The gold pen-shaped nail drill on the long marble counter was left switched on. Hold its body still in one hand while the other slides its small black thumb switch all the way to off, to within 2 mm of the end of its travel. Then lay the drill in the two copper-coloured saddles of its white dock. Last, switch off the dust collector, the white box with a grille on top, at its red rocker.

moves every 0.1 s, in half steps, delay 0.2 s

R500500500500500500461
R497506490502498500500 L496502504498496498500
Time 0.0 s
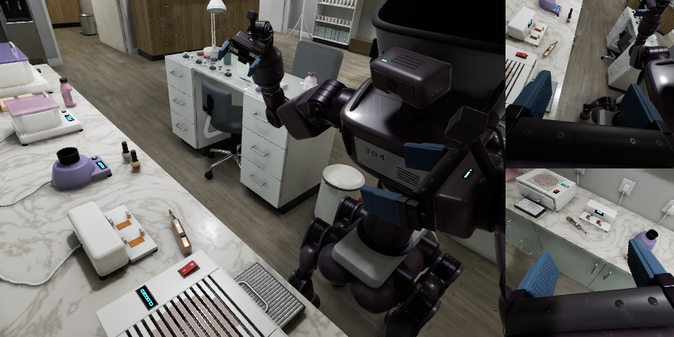C535 R491566483460535415411464528094e535631541 L550558334443533575572475565094e613621287

R491516476506496498500 L488506509498492498500
R484532453512492497500 L477510517496484496500
R477546433518488495500 L467514526492478492500
R472554418522484493500 L458516532491472490500
R470558414524484491500 L454518536491468488500
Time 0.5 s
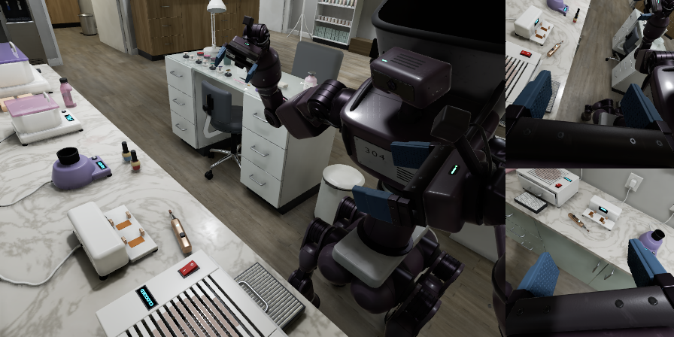C535 R488572474465542416409464520094e532630541 L545560337437537568563474573094e613619286

R468560412526484491500 L454520534489468487500
R468560412526484493500 L454520534489468489500
R468562412524484493500 L454520536489468489500e458462502
R468560412524484493500 L456520536491468488500
R468560412524484493500 L456520536491468488500
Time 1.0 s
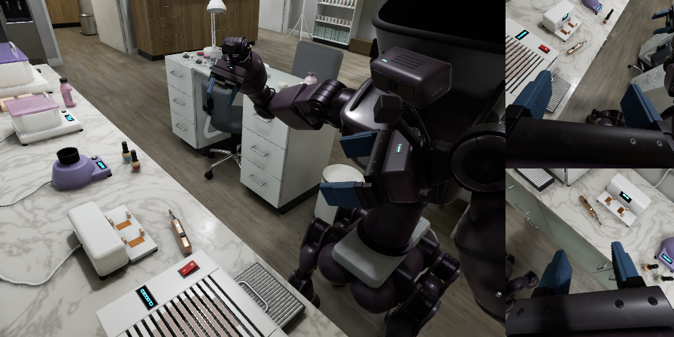C535 R480588451481562424405469498055e520619540 L533566346425550543537477590094e607608284

R468560412524484493500 L456520536489466487500
R468560412524484493500 L456520536489466487500
R466558414524484493500 L456518536491468490500
R468556416524484493500 L458520534491470490500
R470554418522484495500e429378438 L460518532491470490500
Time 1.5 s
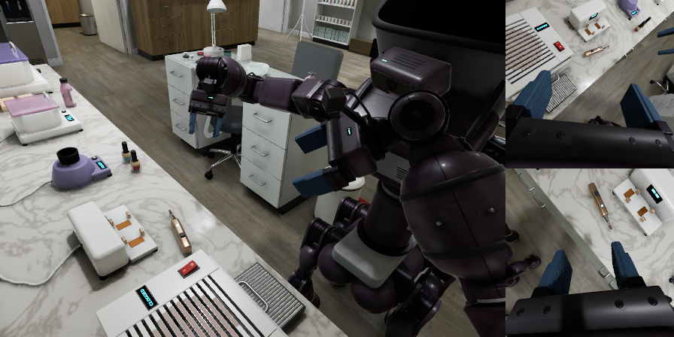C535 R472604428497579438405479477055e500600533 L522571356422561515506483598094e590596289

R472546430520486495500e441374433 L467516528491474490500
R479534449516490497500 L477510523492480492500
R484526461510494499500 L483510515494484494500
R486520465508494498500 L483506515496488496500e479470515
R484518467508494498500 L485506515496488496500e485460511
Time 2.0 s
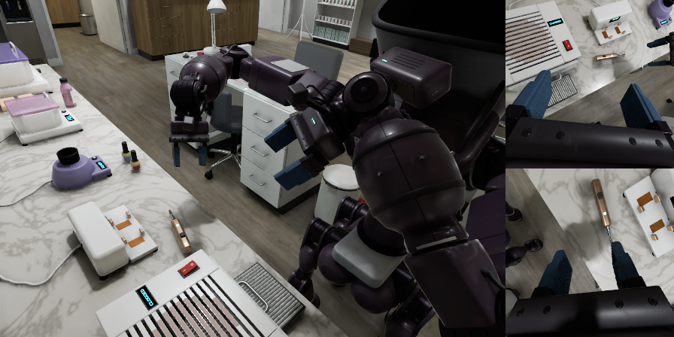C535 R466615412507588452407488464055e486571517 L514575362427568494483491598094e577589297

R482518465510494499500 L483508515496486496500e483456513
R480526461512492497500e498378382 L481512517494484494500e477460519
R478530453514492497500e492416375 L477512519494484494500e473460525
R478530451512492497500e488456387 L477510517494484494500e475460527
R484526457510492497500e487482411 L481508517496486494500e477464525
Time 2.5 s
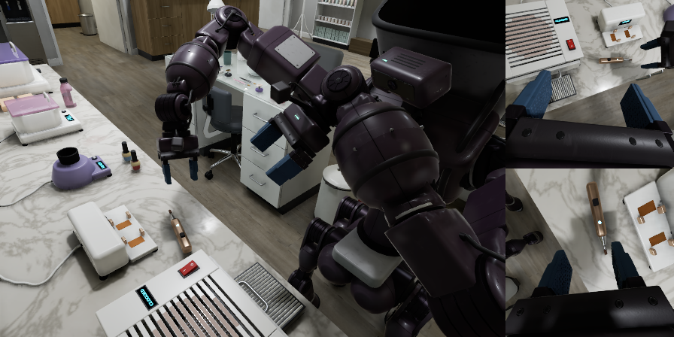C535 R461622402513592463410495457055e484540491 L509577367431570481470497595094e572578302

R488520465508492498500e489494433 L485504515496488496500e483470521
R493510482 Le491484512
R498502494
hold
R500500500500500500500
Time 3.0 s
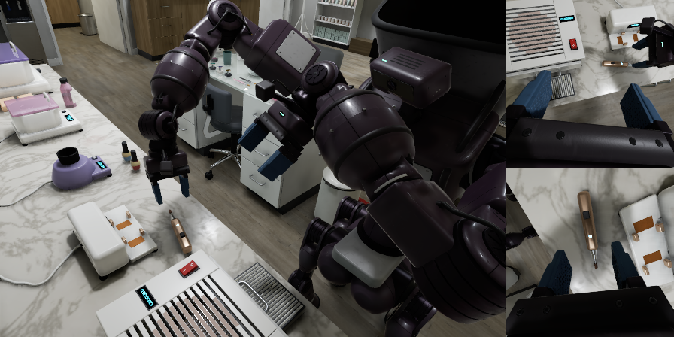C535 R459626395517594469412500452055e482538477 L506578369435572473462500593094e568572306

R500506500500500500487
R500520498
R502538496
R502564494500500498500
R504580494
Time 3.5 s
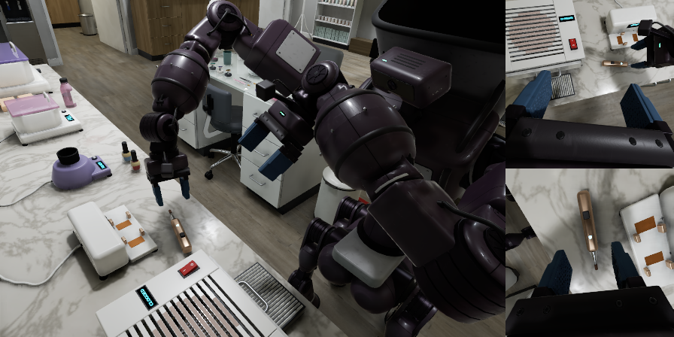C535 R459630394517594469412500452042e481539475 L506578369435572474462500593094e568572306

R504578498
R502562498500498500500e485532479
R500548500e485536489
R500538500
R500522500
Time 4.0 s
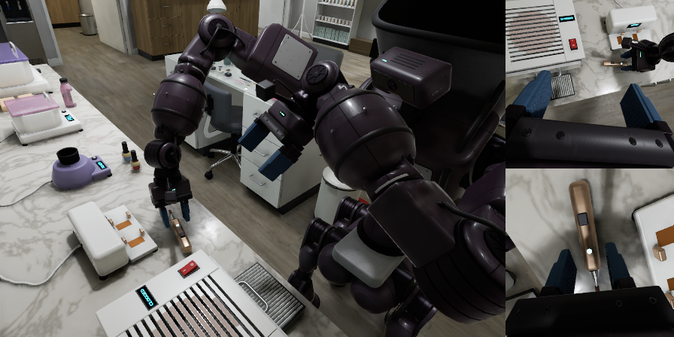C535 R460648393518593469412501452042e477548468 L506578369435571474462500593094e568572306

L500500500
hold
R502500502500500500460
R500502500500500500460
R500500500500500500460
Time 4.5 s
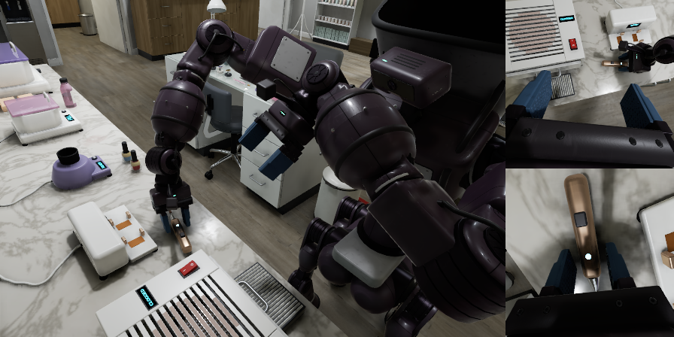C535 R460651394518593469412501452042e476549467 L506578369435572474462500593094e568572306

hold
R500500500500500500465
hold
hold
hold
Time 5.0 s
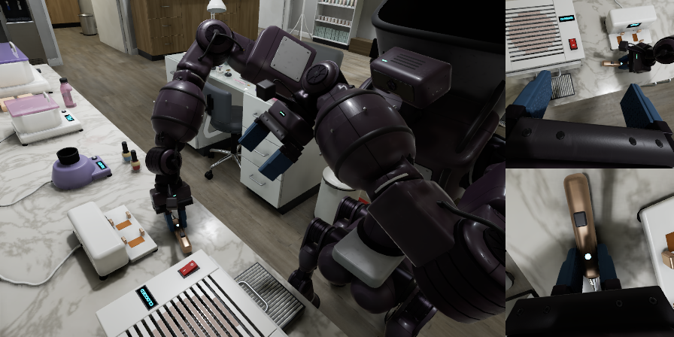C535 R460651393518593469412501452022e476549468 L506578369435572474462500593094e568572306

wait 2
R500486500 L490506505e500484504
R500470500 L479512513e496472508
R500444500500502498500 L465520522e485482519
R502426500502502496500 L455528528
R504412500502502494500 L444536533
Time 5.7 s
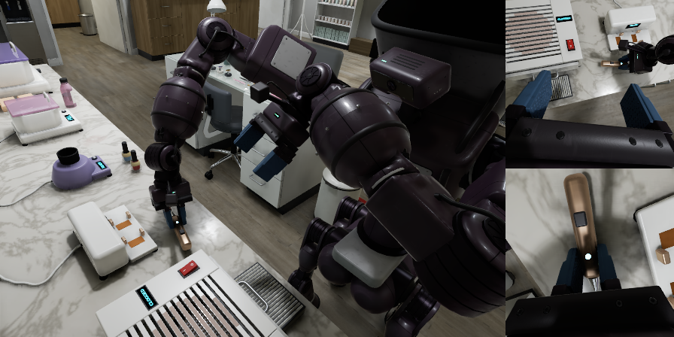C535 R460645394518593469412501452022e477547470 L502580372435572474462500593094e567569308

R510408503505504490500 L440538537
R518412509509508482500 L438538537500500500500
R523422511511510477500 L440540529
R527438511511510473500 L447544509
R526452509511508475500 L454546492
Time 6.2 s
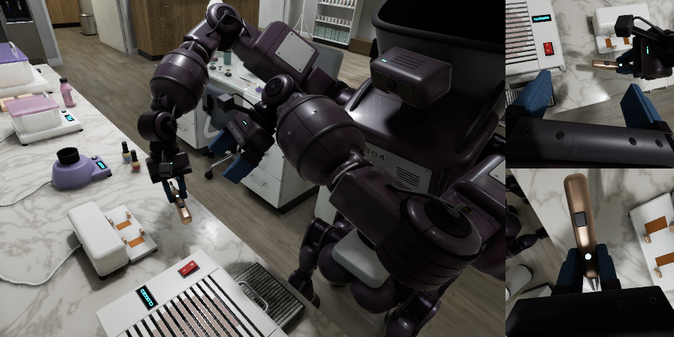C535 R463622395527593474411514457022e481540478 L486590380436572473462500592094e558573319

R520466507509506480500 L459546484
R514476505507506486500 L463542484
R508488504 L471534488
L479524489
L488514493
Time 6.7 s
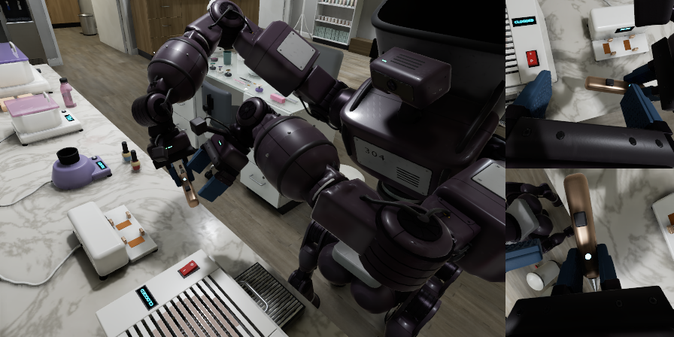C535 R467614397540589478412530464022e482538480 L475601378436572474462500592094e556580321

hold
hold
hold
L492508500
L484516497500500502500
L480518495500500504500
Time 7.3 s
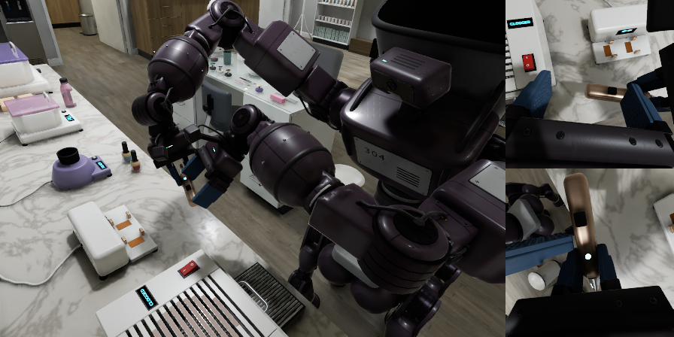C535 R468614397540589478412530464022e482538480 L474603377436572474462500593094e556581321

L482516493
L491510490
L499504488
L505500486
L507500486
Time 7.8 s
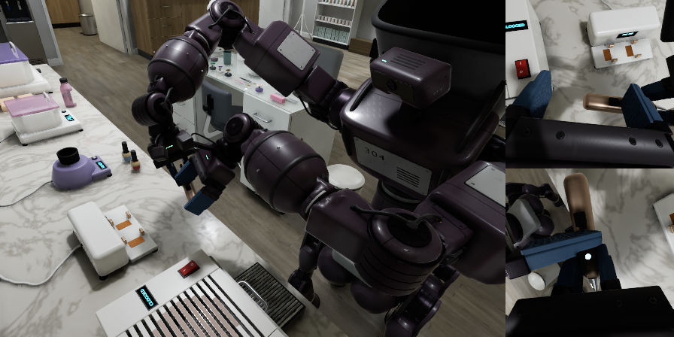C535 R467614397540589478412530464022e482538480 L470607375434571474462499593094e556583321

L507500486
L505500488
L502500492
hold
hold
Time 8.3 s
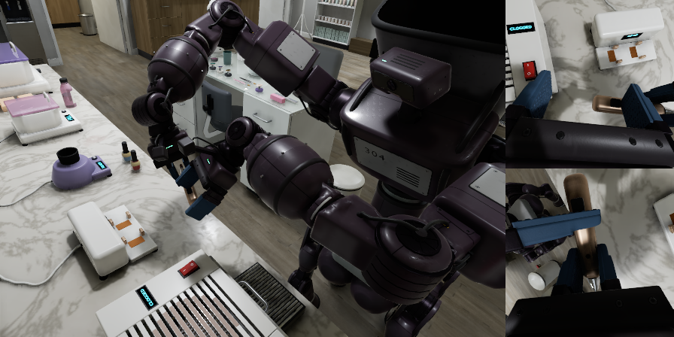C535 R468614397540589478412530464022e482538480 L471607372434571474462499593094e558584319

L510488507
L519474515
L531458522500502498500
R498498500 L537460516502502494460
R484502497498496504500 L531490482505502488460e517488475
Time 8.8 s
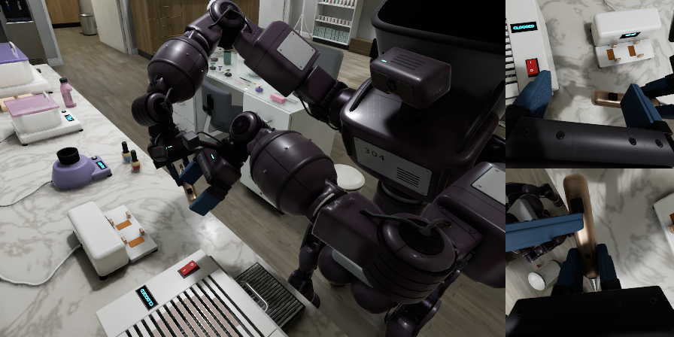C535 R467614397540589478412530464022e482538480 L475602374434571474463499593094e558581318

R466506494496490508500 L519528441507504482460
R440512489491484514500 L508554416507504478460
R421514486487480519500 L505560412507504478460
R409514485485478523500 L502556418507504480460
R407516485485476525500 L504552424505502482460
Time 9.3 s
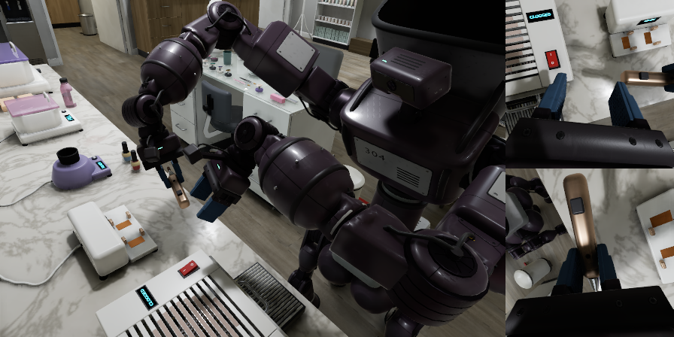C535 R456616395534591477414520453022e481540475 L480608361445581480465500594044e565584309

R405524483485476525500 L503542440505502486470
R405534485485476523500 L500530460503502490500
R421554488489482519500 L499514480
R442570491491488514500 L500506494500500498500
R464566494493492510500
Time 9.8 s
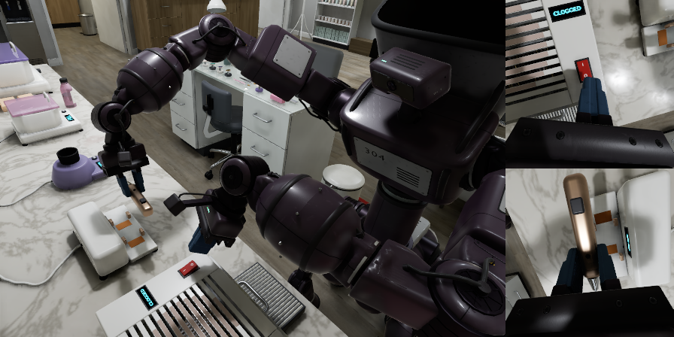C535 R432624391521593470424496435022e476548465 L480618347454587484467500595000e570588303

R476550497 L500498500
R490524497
R498508498
hold
R500500502500498500500
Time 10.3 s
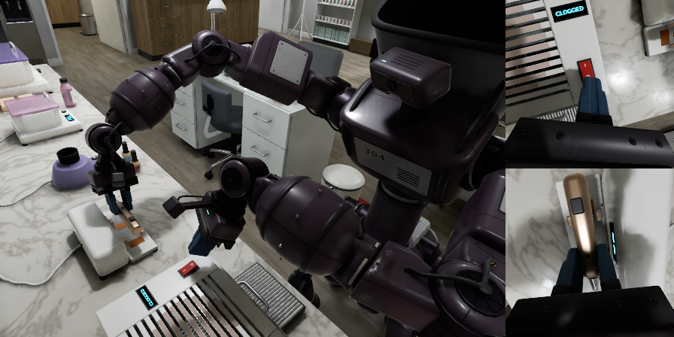C535 R427635390518593468426491433022e474555460 L480617347454587484467500594000e570588303

L500502500
hold
R500500500
R500512498
R500524496498500498500
R500532496
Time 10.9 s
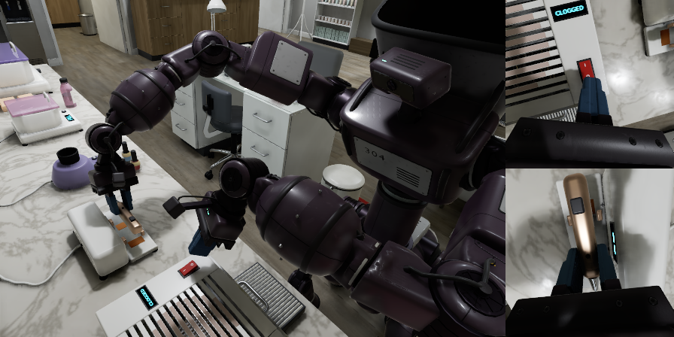C535 R427635390518593468427491432022e474555460 L480618347454587484467500594000e570588303

R502532498498500498500
R502530500
R500526500
R500524500
R500522500500500500512
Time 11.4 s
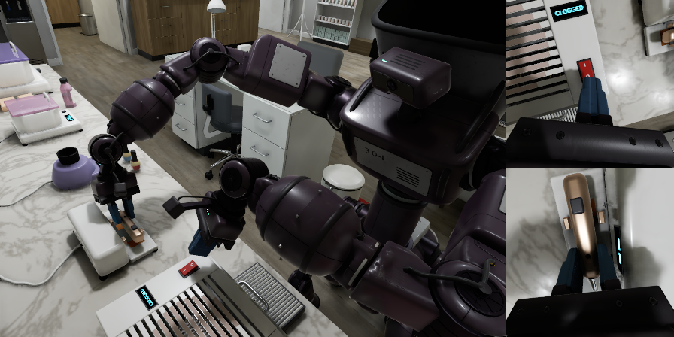C535 R427643390519593467427491433022e473560458 L480618347454587484467500594000e570588303

R500512500
hold
hold
hold
hold
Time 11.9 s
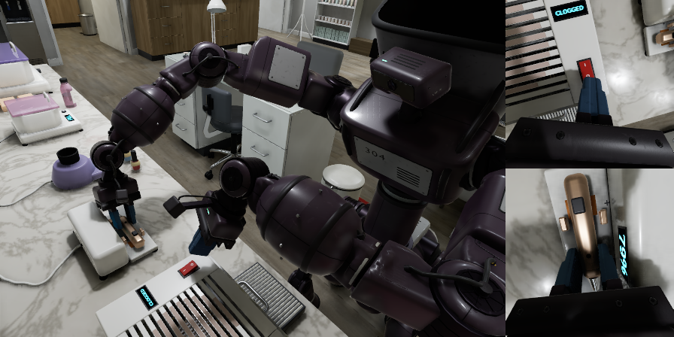C535 R427647390519593467427492433034e473561457 L480618347454588484467500594000e570589303

hold
hold
hold
R500486500
R500466502
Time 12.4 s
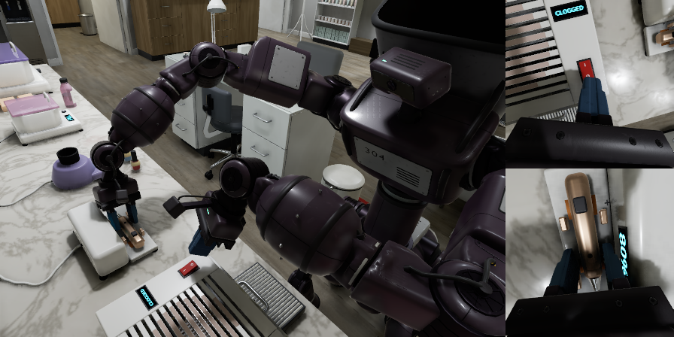C535 R427647390519593467427492433034e473561457 L480618347454588484467500594000e570588303

R500442504
R500426504500500500526 L498500500
R505416510 L488506493
R513412519 L477512489500498500500
R526416533500500498500 L473516489
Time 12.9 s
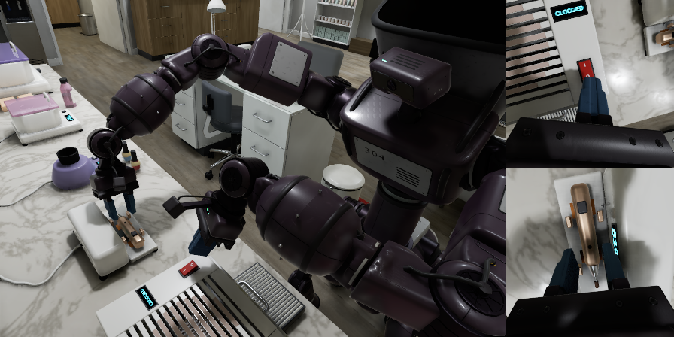C535 R427634390519593467427491433035e475553462 L480618347454587484467500594000e570589304

R536424542 L474516491
R540432546e518474583 L484516493
R538438540e514488577 L494514498
R530454534e515496561 L498514498500498500500
R521468523 L500512500
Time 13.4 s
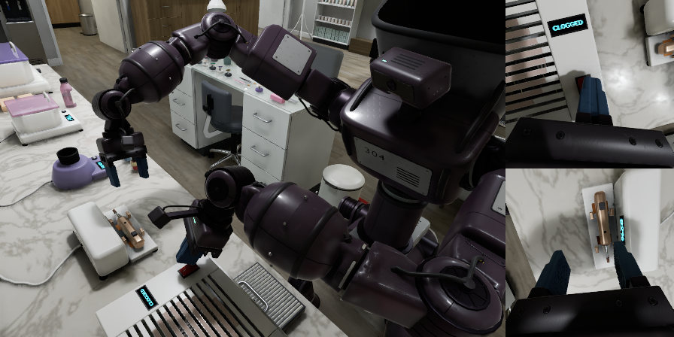C535 R435613400519593467427491432060e479545481 L474622344455588483466500594000e568590306

R509486510
hold
hold
R500500500
hold
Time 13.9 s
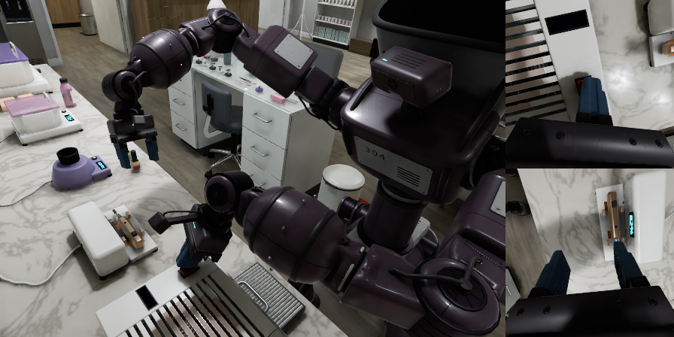C535 R438608404519593468427492432060e481544486 L474624344455588483465500594000e568591306

hold
L500486500
L502468502500500502540
L510442505500500502540
L524428509500500500540
L545430516500500500540
L563440523500500500540
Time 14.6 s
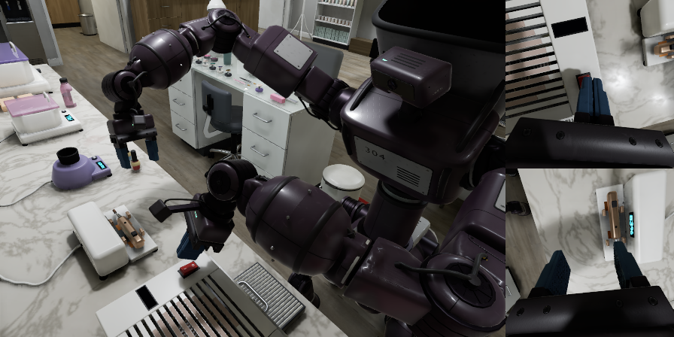C535 R438607404519593467427492432060e481544486 L477613345454587483465500594015e569586305

L571450526500500498531
L567456525
L553466521
L537476514
L518490507
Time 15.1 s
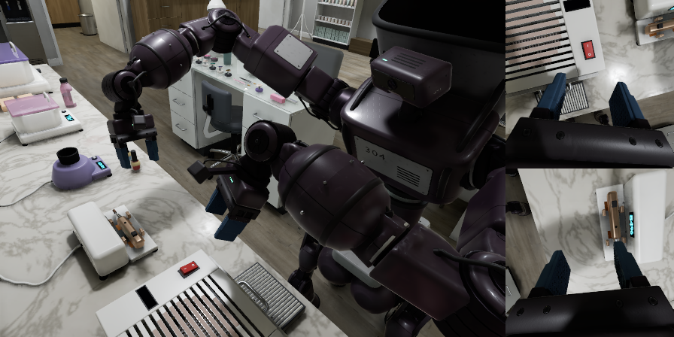C535 R438608404520593467427492432060e481544486 L493600351454587483466500594060e574580300

L506498502
hold
L500500500
hold
hold
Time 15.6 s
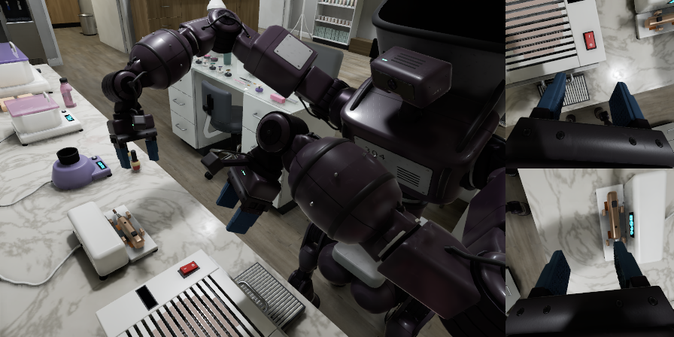C535 R438608404519593468427492432060e481544486 L495599352455587483466500594060e575579299

hold
hold
hold
hold
hold
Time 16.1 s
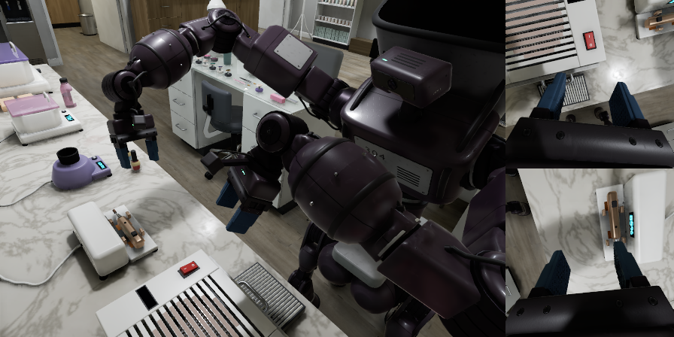C535 R438608404519593467427492432060e481544486 L495599352455588483466500594060e575579299

done
